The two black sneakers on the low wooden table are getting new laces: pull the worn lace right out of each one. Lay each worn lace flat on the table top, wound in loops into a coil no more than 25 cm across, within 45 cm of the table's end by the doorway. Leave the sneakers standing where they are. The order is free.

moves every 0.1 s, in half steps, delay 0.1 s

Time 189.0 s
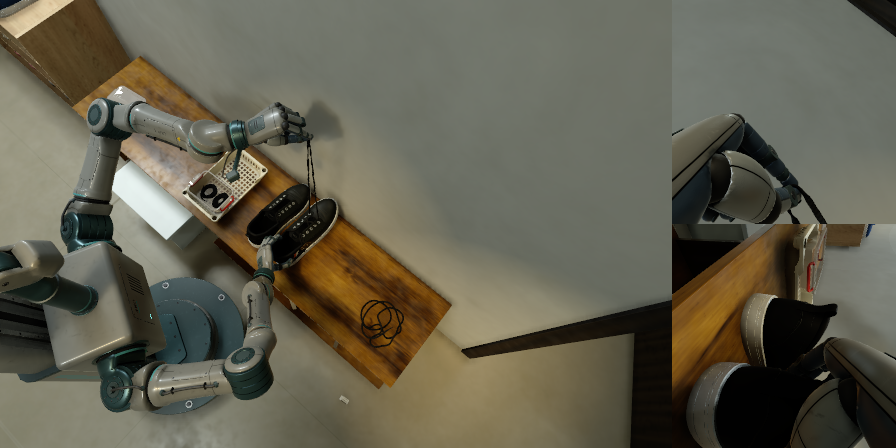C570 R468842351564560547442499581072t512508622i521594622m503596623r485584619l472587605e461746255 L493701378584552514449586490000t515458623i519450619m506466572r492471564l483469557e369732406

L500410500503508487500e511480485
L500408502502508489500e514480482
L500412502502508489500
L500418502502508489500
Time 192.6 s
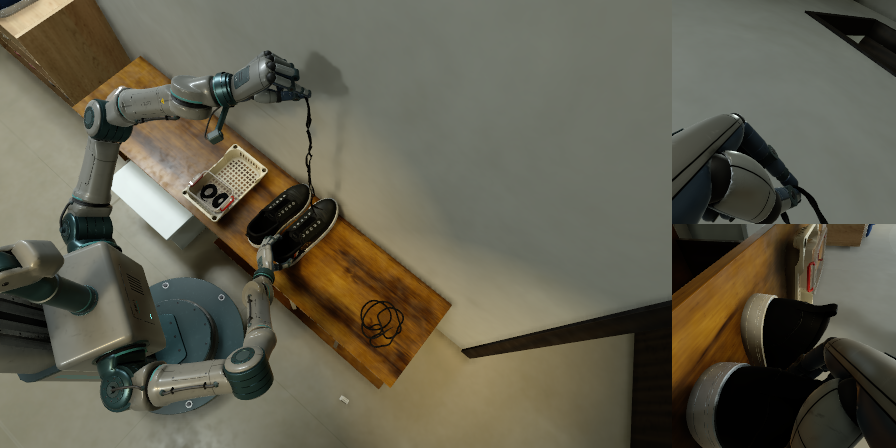C570 R468842351564560547442499581072t512508622i521594622m503596623r485584619l472587605e461746255 L493665377593538505462593498000t515458623i519450619m506466572r492471564l483469557e373722398

hold
hold
hold
hold
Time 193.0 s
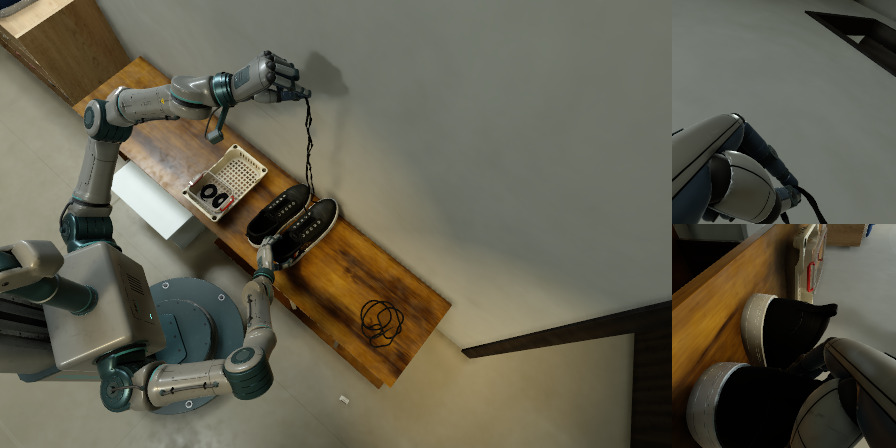C570 R468842351564560547442499581072t512508622i521594622m503596623r485584619l472587605e461746255 L493665377593538505462593498000t515458623i519450619m506466572r492471564l483469557e373722398

hold
hold
hold
hold
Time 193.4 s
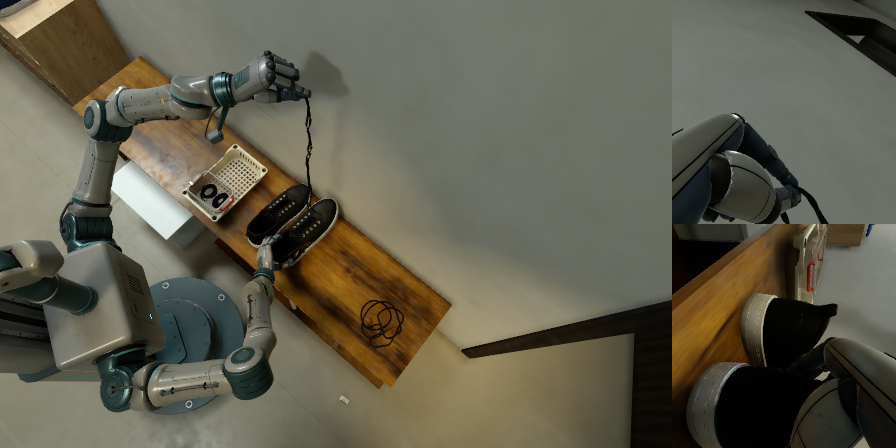C570 R468842351564560547442499581072t512508622i521594622m503596623r485584619l472587605e461746255 L493665377593538505462593498000t515458623i519450619m506466572r492471564l483469557e373722398

hold
hold
hold
hold
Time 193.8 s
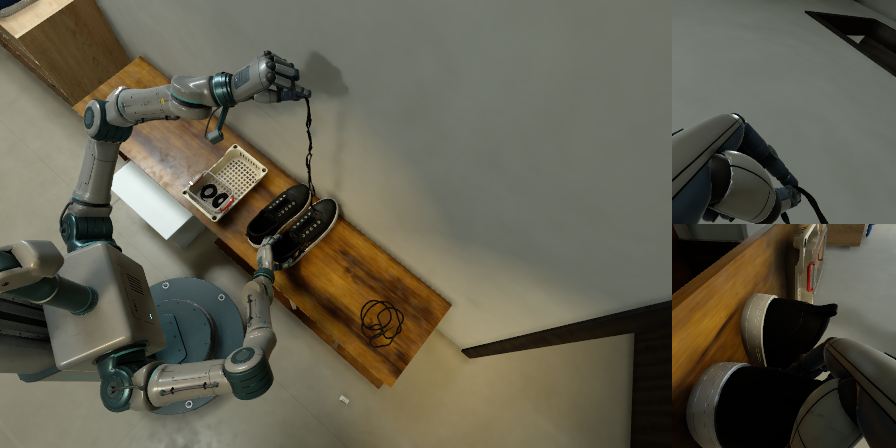C570 R468842351564560547442499581072t512508622i521594622m503596623r485584619l472587605e461746255 L493665377593538505462593498000t515458623i519450619m506466572r492471564l483469557e373722398

hold
hold
hold
hold
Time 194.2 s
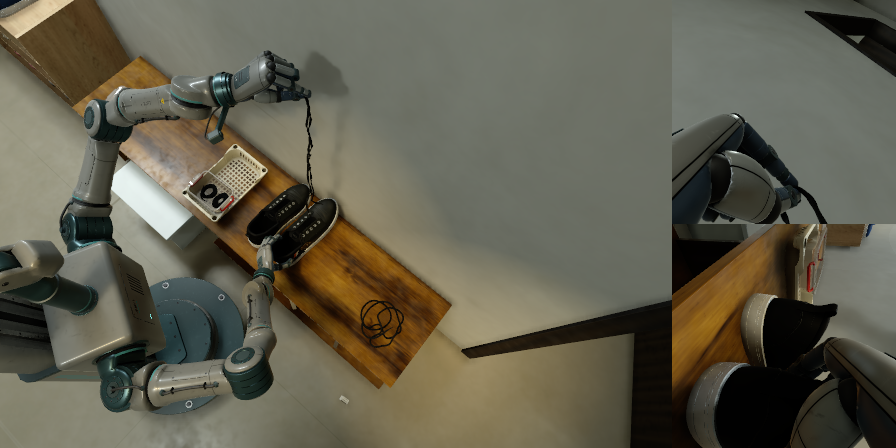C570 R468842351564560547442499581072t512508622i521594622m503596623r485584619l472587605e461746255 L493665377593538505462593498000t515458623i519450619m506466572r492471564l483469557e373722398

hold
hold
Lm501501498
hold
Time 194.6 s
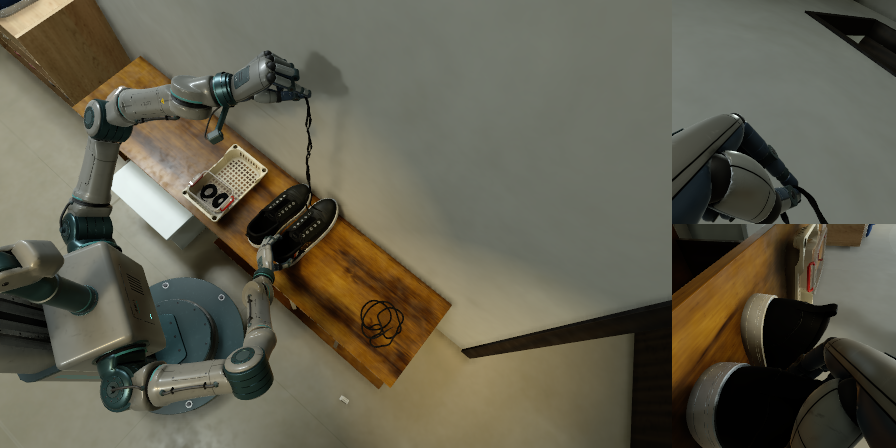C570 R468842351564560547442499581072t512508622i521594622m503596623r485584619l472587605e461746255 L493665377593538505462593498000t515458623i519450619m506466572r492471564l483469557e373722398

hold
hold
hold
hold
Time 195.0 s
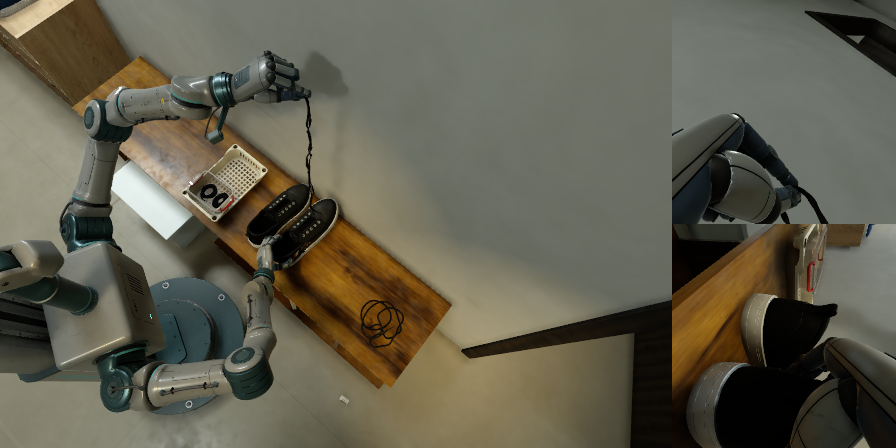C570 R468842351564560547442499581072t512508622i521594622m503596623r485584619l472587605e461746255 L493665377593538505462593498000t515458623i519450619m507466572r492471564l483469557e373722398

hold
hold
hold
hold
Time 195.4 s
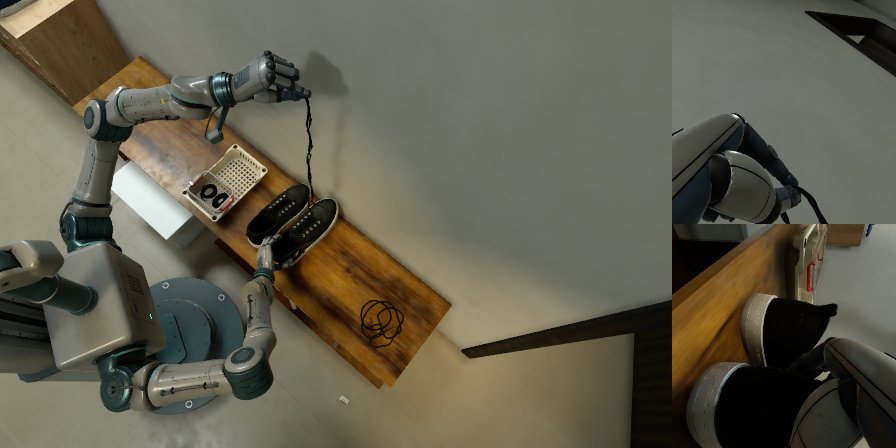C570 R468842351564560547442499581072t512508622i521594622m503596623r485584619l472587605e461746255 L493665377593538505462593498000t515458623i519450619m507466572r492471564l483469557e373722398

hold
Rt507535492
hold
hold
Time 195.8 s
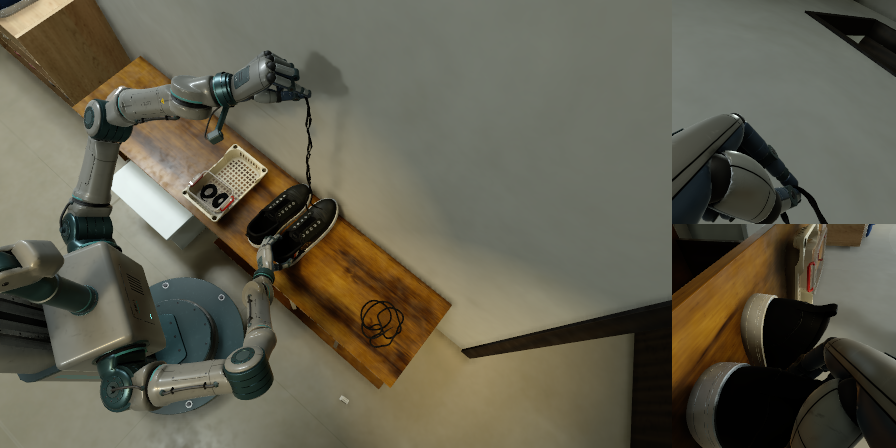C570 R468842351564560547442499581072t512508622i521594622m503596623r485584619l472587605e461746255 L493665377593538505462593498000t515458623i519450619m507466572r492471564l483469557e373722398

hold
hold
hold
hold
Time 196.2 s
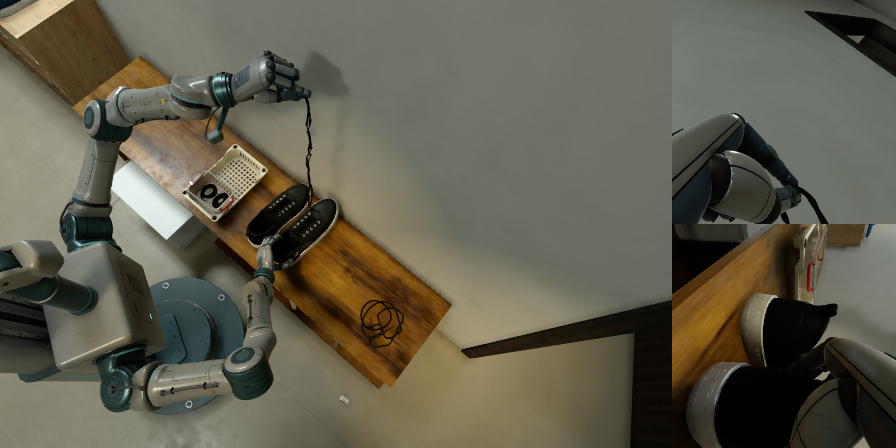C570 R468842351564560547442499581072t512508622i521594622m503596623r485584619l472587605e461746255 L493665377593538505462593498000t515458623i519450619m507466572r492471564l483469557e373722398

hold
hold
hold
hold
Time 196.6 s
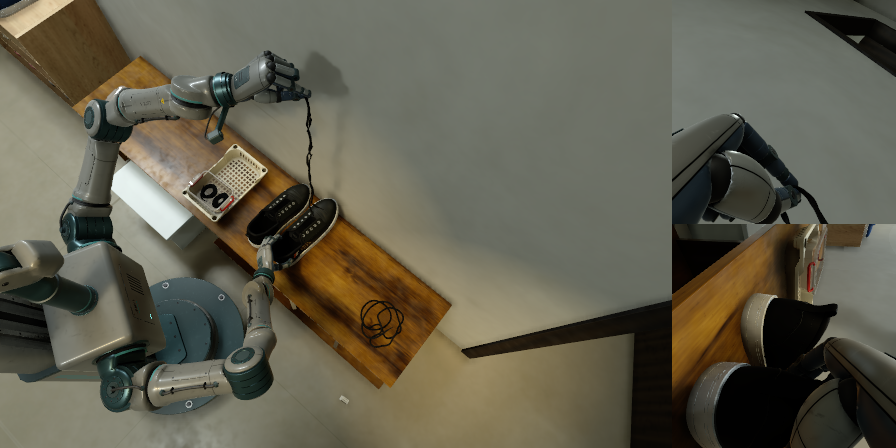C570 R468842351564560547442499581072t512508622i521594622m503596623r485584619l472587605e461746255 L493665377593538505462593498000t515458623i519450619m507466572r492471564l483469557e373722398

hold
hold
hold
hold
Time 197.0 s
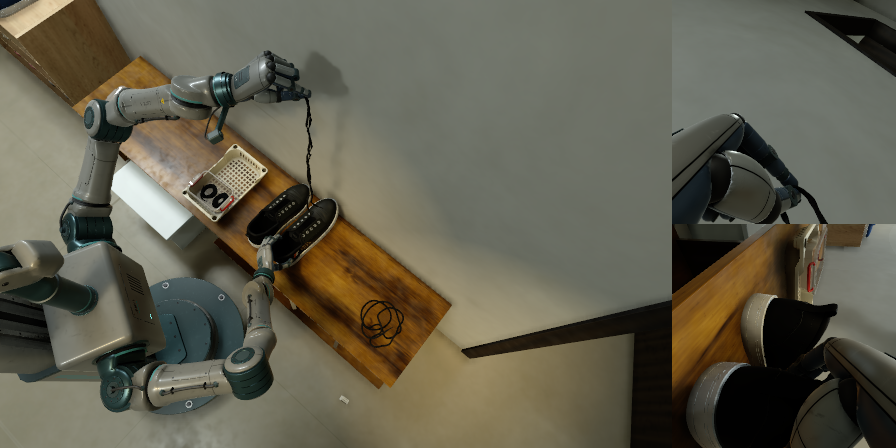C570 R468842351564560547442499581072t512508622i521594622m503596623r485584619l472587605e461746255 L493665377593538505462593498000t515458623i519450619m507466572r492471564l483469557e373722398

hold
hold
hold
hold
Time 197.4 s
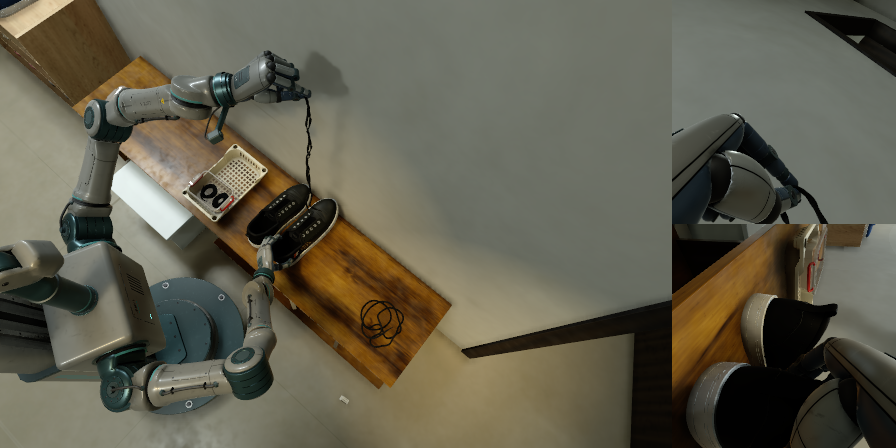C570 R468842351564560547442499581072t512508622i521594622m503596623r485584619l472587605e461746255 L493665377593538505462593498000t515458623i519450619m507466572r492471564l483469557e373722398

hold
hold
hold
hold
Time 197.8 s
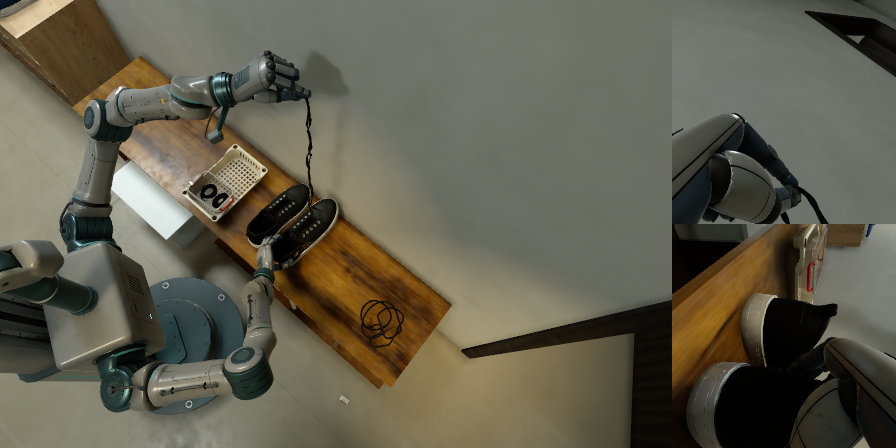C570 R468842351564560547442499581072t512508622i521594622m503596623r485584619l472587605e461746255 L493665377593538505462593498000t515458623i519450619m507466572r492471564l483469557e373722398

hold
hold
hold
hold
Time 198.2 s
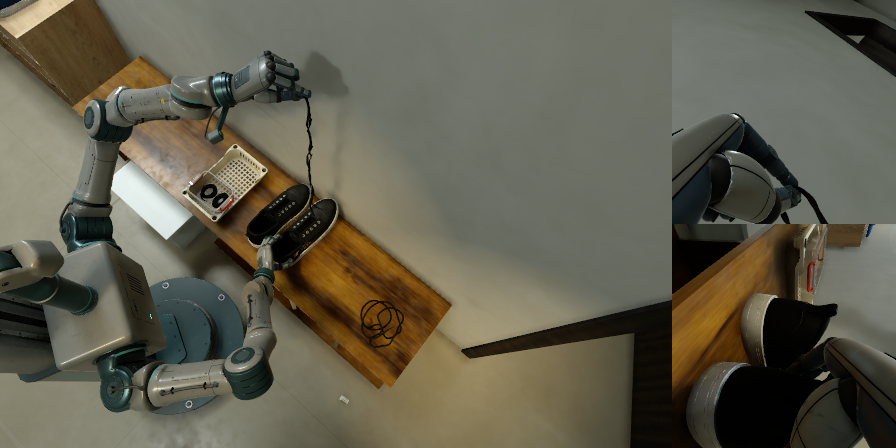C570 R468842351564560547442499581072t512508622i521594622m503596623r485584619l472587605e461746255 L493665377593538505462593498000t515458623i519450619m507466572r492471564l483469557e373722398

hold
hold
hold
hold
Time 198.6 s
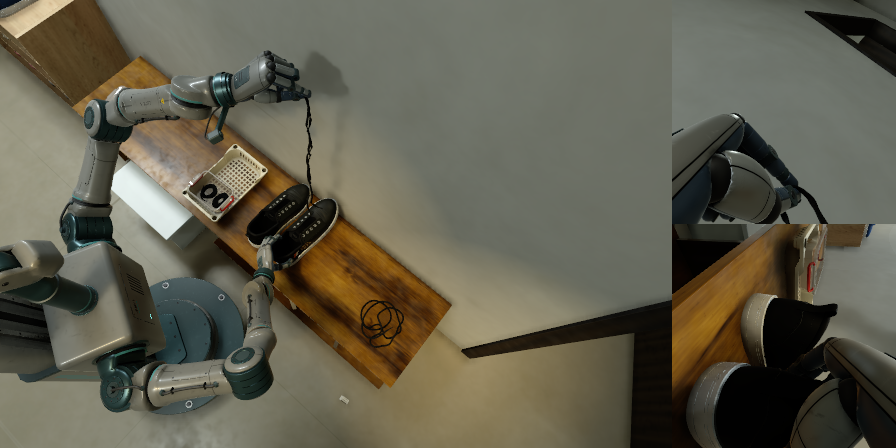C570 R468842351564560547442499581072t512508622i521594622m503596623r485584619l472587605e461746255 L493665377593538505462593498000t515458623i519450619m507466572r492471564l483469557e373722398

hold
hold
hold
hold
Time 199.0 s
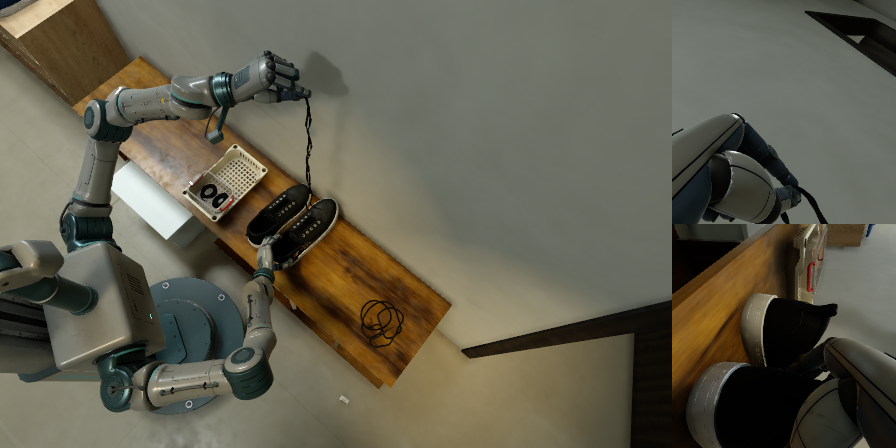C570 R468842351564560547442499581072t512508622i521594622m503596623r485584619l472587605e461746255 L493665377593538505462593498000t515458623i519450619m507466572r492471564l483469557e373722398

hold
hold
hold
hold
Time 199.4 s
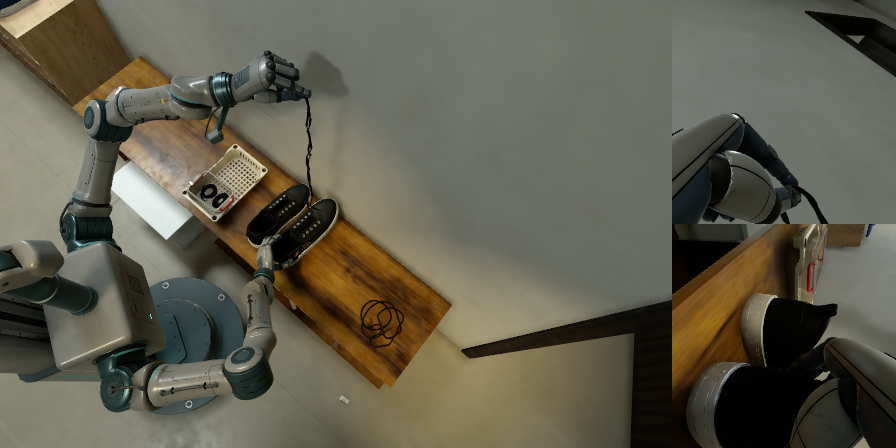C570 R468842351564560547442499581072t512508622i521594622m503596623r485584619l472587605e461746255 L493665377593538505462593498000t515458623i519450619m507466572r492471564l483469557e373722398

hold
hold
Rt505535492
hold
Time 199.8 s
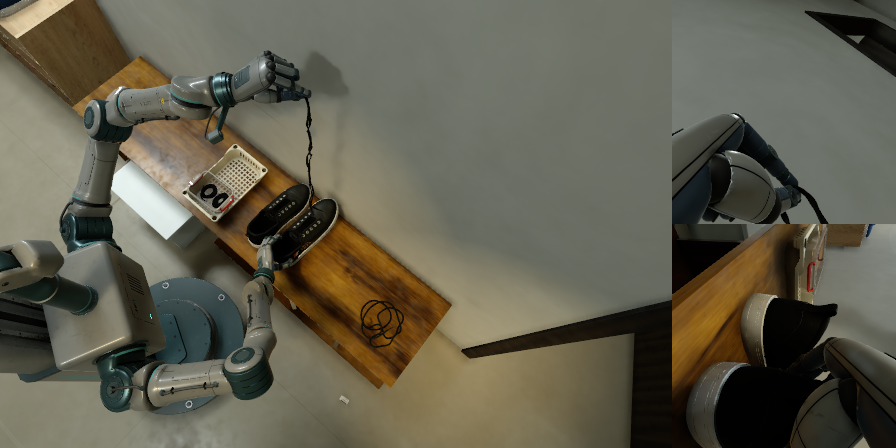C570 R468842351564560547442499581072t512508622i521594622m503596623r485584619l472587605e461746255 L493665377593538505462593498000t515458623i519450619m507466572r492471564l483469557e373722398

hold
hold
Rt505530495i500481502m501486500
Rt502513499i500492501m500494500r501501500
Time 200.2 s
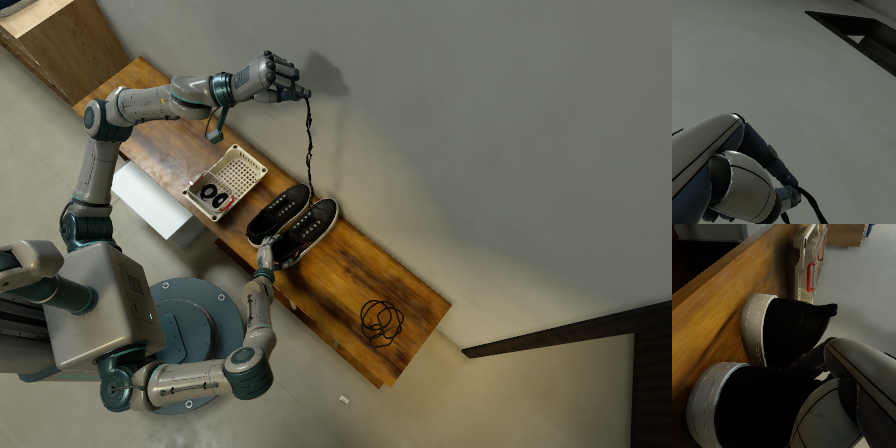C570 R468842351564560547442499581072t512508622i521594622m503596623r485584619l472587605e461746255 L493665377593538505462593498000t515458623i519450619m507466572r492471564l483469557e373722398

Rt500499500i500501500m500501500r500501500l500501500
Rt500497500i500503499m500503500r500503500l500503499
Rt501496500i500504499m500504500r500505500l500503499
Rt502483499i500508497m501507500r500521500l499512494
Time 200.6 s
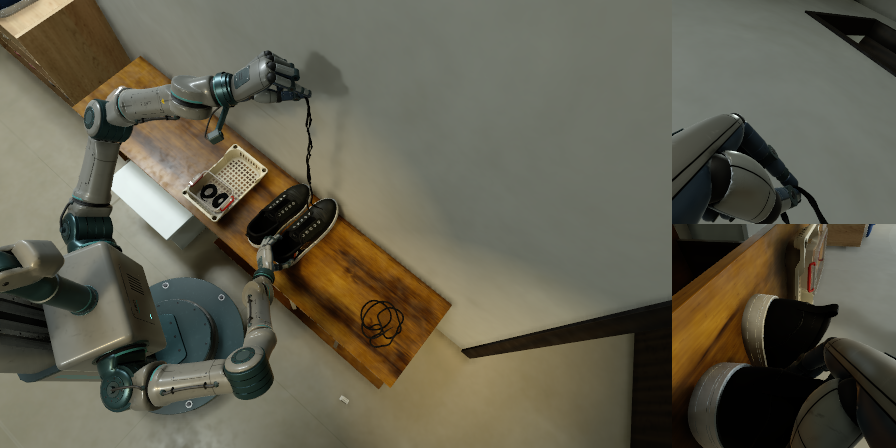C570 R468842351564561547442499581076t511506622i521596621m503598623r484585619l471587605e461746255 L493665377592538505462593498000t515458623i519450619m507466572r492471564l483469557e373722398

Rt502485500i500507498m501507501r503524499l499512495
Rt502490500i500504499m502504501r502522497l500509496
Rt502498500i500498501m501498501r504517495l501504498
Ri499495502m501495501r504516494
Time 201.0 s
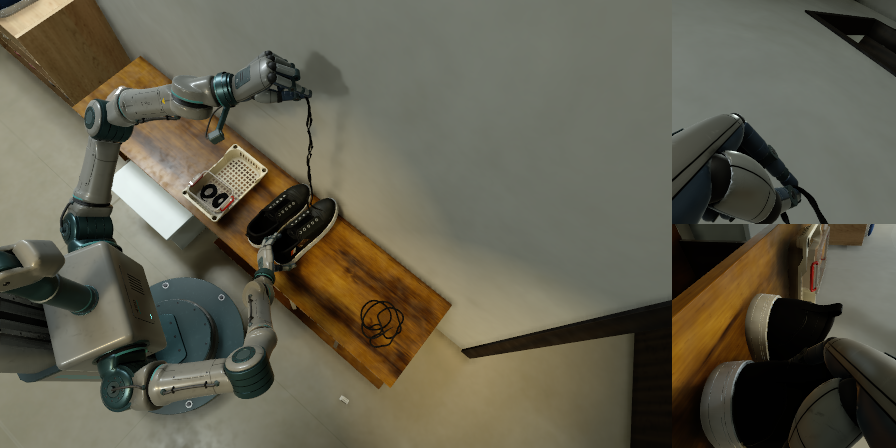C570 R468843351564561546442500582093t513490622i522610616m504611622r484596622l470600599e461746255 L493666378592538505462593498000t515458623i519450619m507466572r492471564l483469557e373722398

Ri499493503m500494501r505516494
R498502500i498491503m500493501r505518493l501500500
Ri498491504m499492502r506519492
R500500500i499496502m499496501r503508496
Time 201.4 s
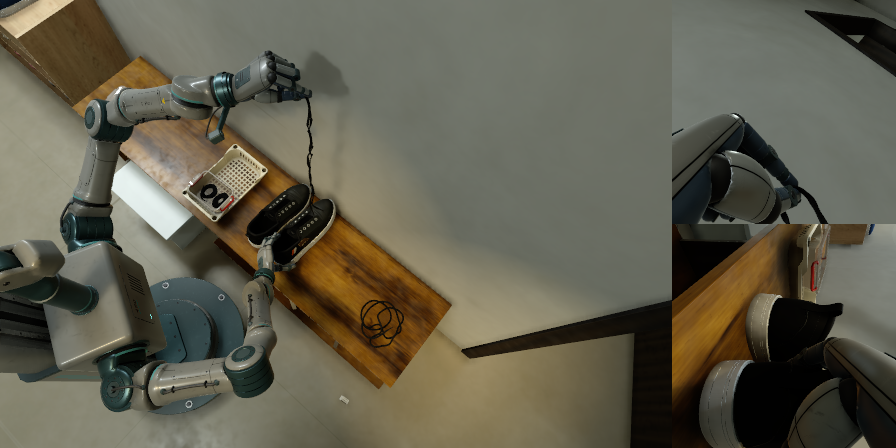C570 R468844351564561546442500582093t515490622i521606618m505608623r488607619l471601598e461746256 L493666378592538505462593498000t515458623i519450619m507466572r492471564l483469557e373722398

Ri500501500m499500500r499495502
Rr497491504
R500498500
R495492497r499496502
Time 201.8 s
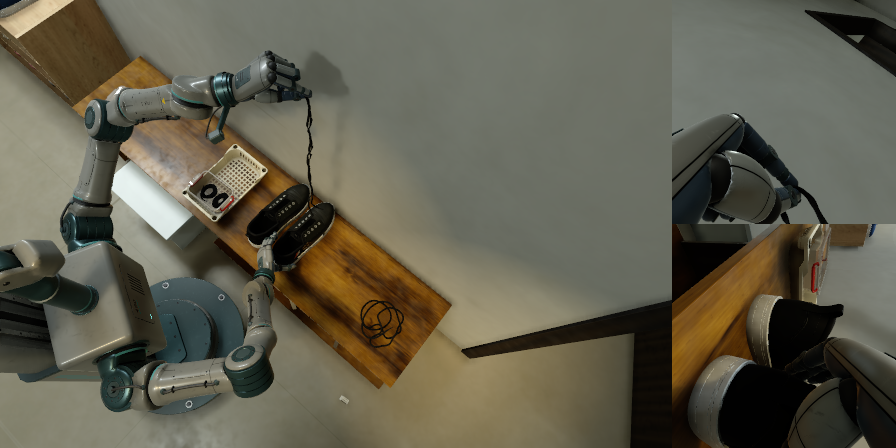C570 R468844351564561546442500581093t515490622i521603619m504605623r489609618l472601599e461746255 L493666378592538505462593498000t515458623i519450619m507466572r492471564l483469557e373722398

R490486492
R483474488
R476462483
R473456480
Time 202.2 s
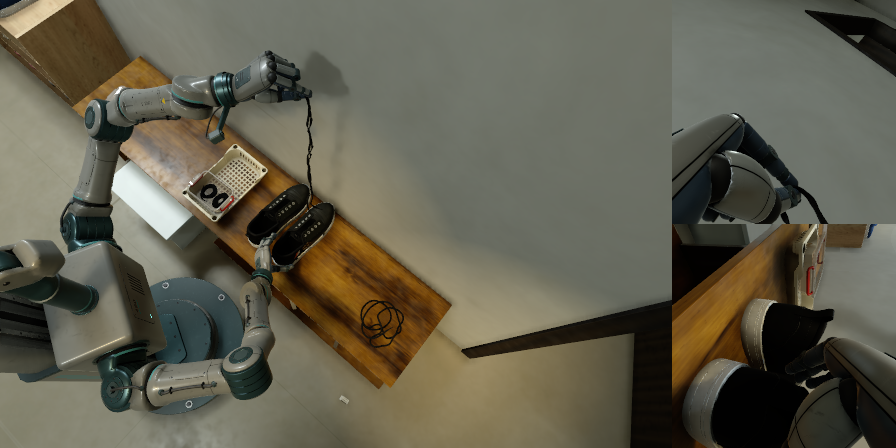C570 R466840350564561546442500581093t515490622i521603619m504605623r488606620l472601599e460742254 L493666378592538505462593498000t515458623i519450619m507466572r492471564l483469557e373722398

R473454480
R471454480
R471454480
R479454478e479460470
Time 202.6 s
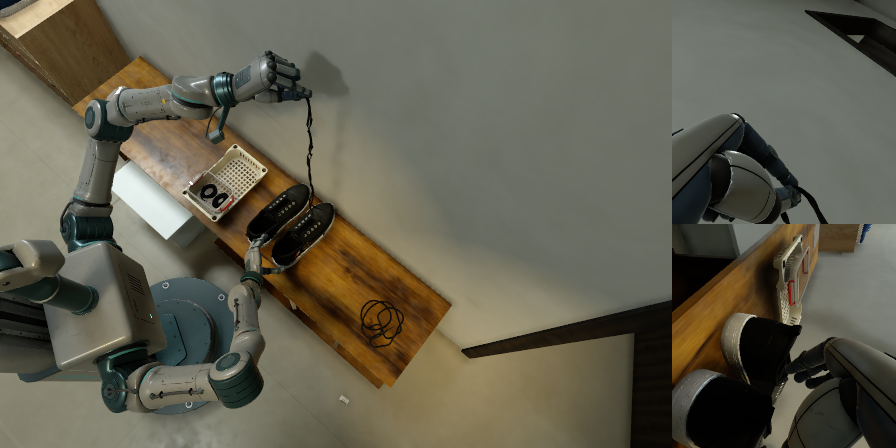C570 R460830345564561546442500581093t515490622i521603619m504605623r488606620l472601599e456732251 L493666378592538505462593498000t515458623i519450619m507466572r492471564l483469557e373722398

R488454476e479466460
R506452472
R523452468
R528460471
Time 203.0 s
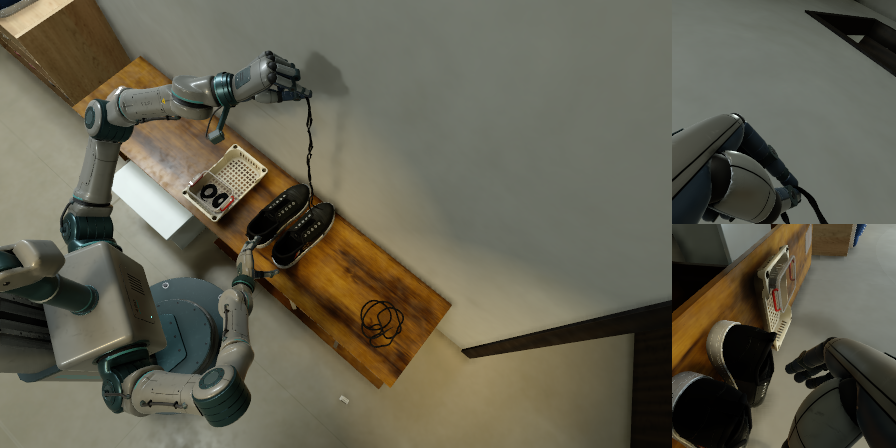C570 R457819340564561546442500581093t515490622i521603619m504605623r488606620l472601599e451723242 L493666378592538505462593498000t515458623i519450619m507466572r492471564l483469557e373722398

R522472481
R512486491
R505496497 L500500502
hold
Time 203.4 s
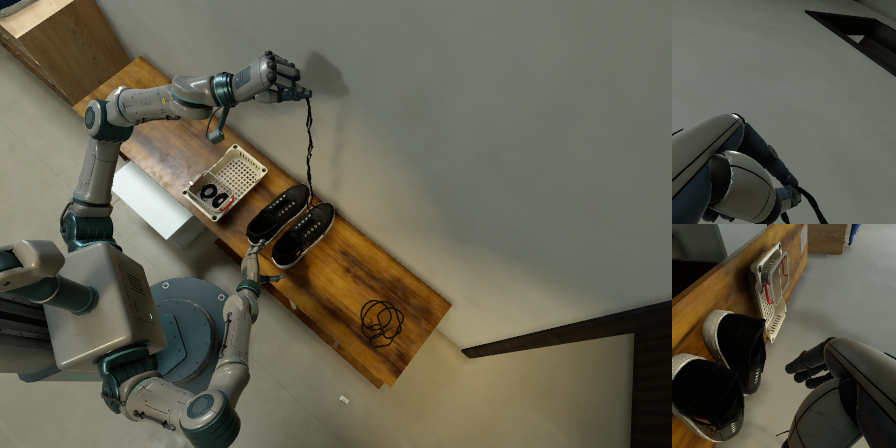C570 R462813335564561546442500581093t515490622i521603619m504605623r488606620l472601599e448722232 L493666377592538505462593498000t515458623i519450619m507466572r492471564l483469557e373722398

hold
hold
hold
hold
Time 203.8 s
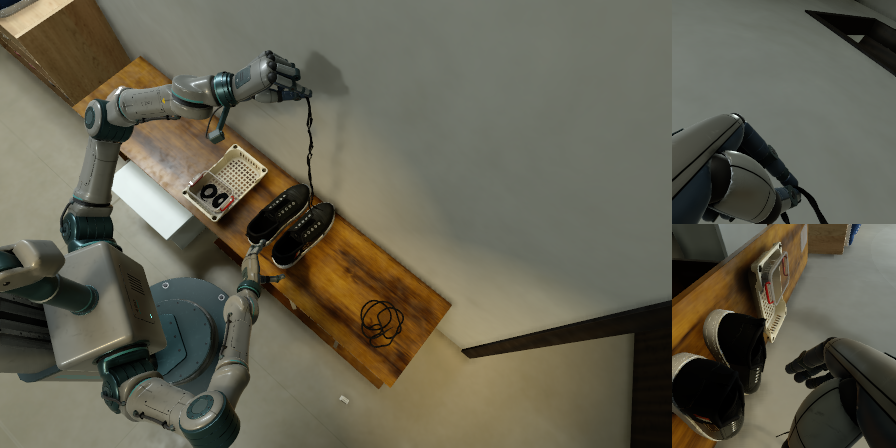C570 R462813335564561546442500581093t515490622i521603619m504605623r488606620l472601599e448722232 L493666378592538505462593498000t515458623i519450619m507466572r492471564l483469557e373722398

hold
hold
hold
hold
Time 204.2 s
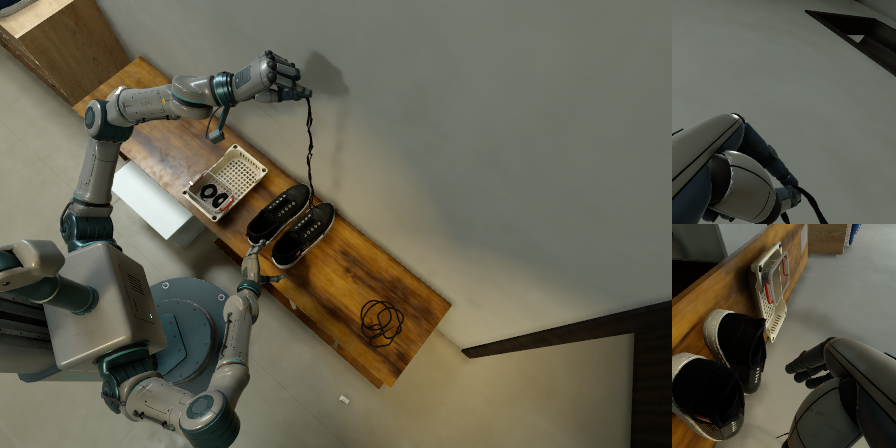C570 R462813335564561546442500581093t515490622i521603619m504605623r488606620l472601599e448722232 L493666378592538505462593498000t515458623i519450619m507466572r492471564l483469557e373722398

hold
hold
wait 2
Rr500501499
Ri499500500m500492501r499500500
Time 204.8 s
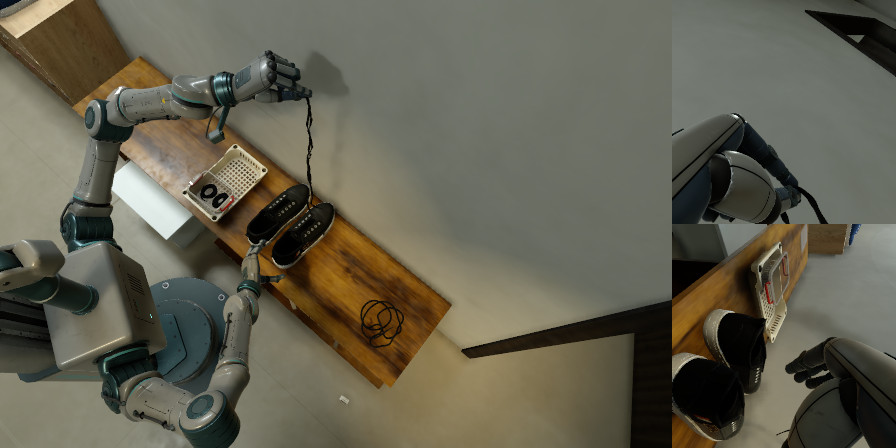C570 R462813335564561546442500581093t515490622i521603619m504605623r488606620l472601599e448722232 L493666378592538505462593498000t515458623i519450619m507466572r492471564l483469557e373722398

Ri497500500m500472497r500476503l501491504
Ri496500500m501447483r501447493l504464506
Ri496500500m502445468r503437471l507443491
Rm502464469r503453458l508448473
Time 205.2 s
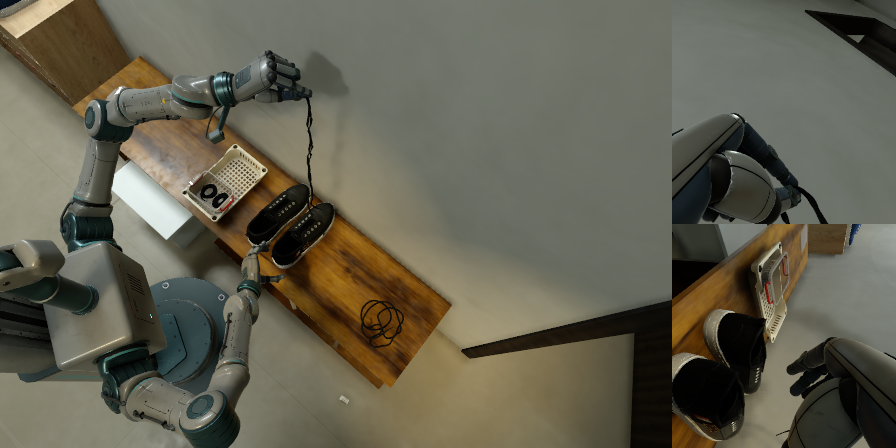C570 R462813335564561546442500581083t515490622i518603619m504573620r488578622l473587604e448722232 L493666378592538505462593498000t515458623i519450619m507466572r492471564l483469557e373722398

Rr503479468l506469469
Rm501495491l504489483
Rr500499495l502497494
R500500500500500502500t500508500i500493502r500499497l502499495
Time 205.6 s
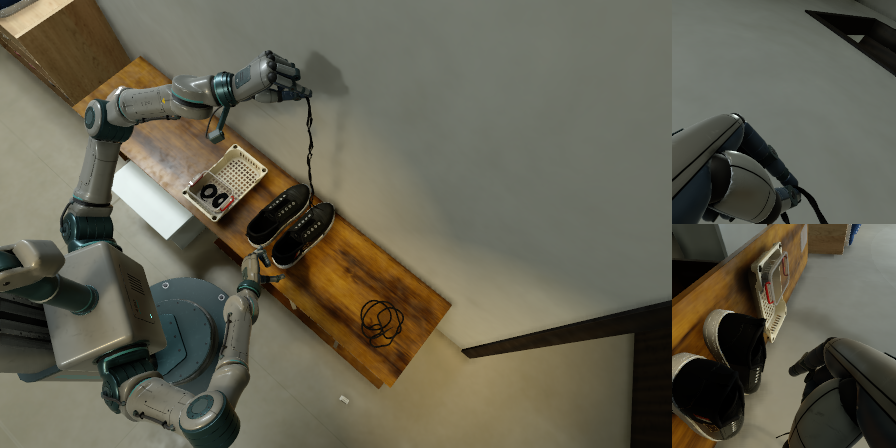C570 R462813335564561546442500581065t515490622i516603619m506538589r491532582l480535577e448722232 L493666378592538505462593498000t515458623i519450619m507466572r492471564l483469557e373722398

R503500497503504503500t500512500i499489503
R509502494506508509500t500511500
R514504491511514514500t500511500i500491502
R518506488514518517500t500511500i500489502
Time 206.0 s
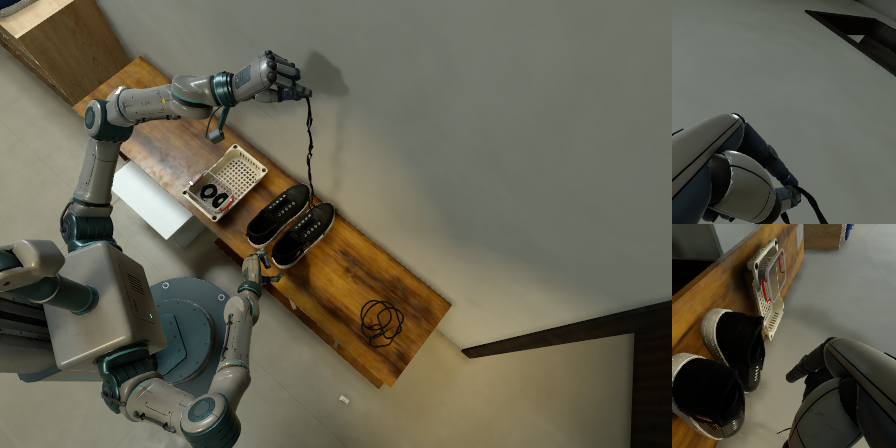C570 R463813334563563545444497583049t515501622i515594621m506536587r491531578l481533571e448724230 L493666378592538505462593498000t515458623i519450619m507466572r492471564l483469557e373722398

R520506487515520521500t500510500i500488501
R522506487517522523500t500507500i500488501
R521506485517522523500t500505500i500488500
R523506484517522523500t500504500i500490500
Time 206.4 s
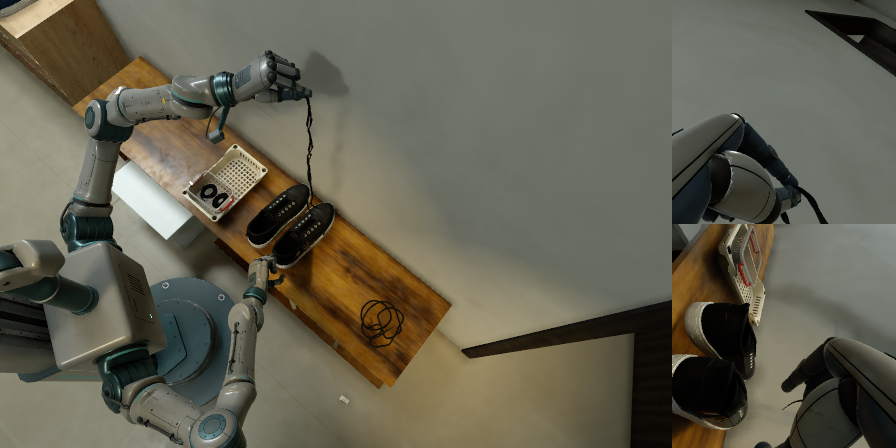C570 R467815331560567544459479589030t515513622i515580623m506536587r491531578l481533571e451732222 L493666378592538505462593498000t515458623i519450619m507466572r492471564l483469557e373722398

R521506485517522521500t500505500i500492500
R521506485517522521500t500507500e498544466
R521506485517522523500t500508500
R523506484517522523500t500508500i500499500
